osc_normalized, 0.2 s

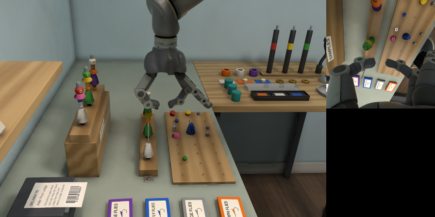R 603 56 132, 0 0 -100, -85 -52 0, 24, tips 0 -25 158, 30 122 160, 0 23 160, -30 123 159. Camera 370 827 538, 26 -85 -45, -95 -30 2

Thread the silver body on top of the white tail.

[-0.024, -0.261, -0.051, 0.004, -0.002, 0.196, 0.68, 0.000, 0.000, 0.000, 0.000, 0.011, -0.004, 0.000, 0.000, 0.000, 0.000, 0.006, -0.009]
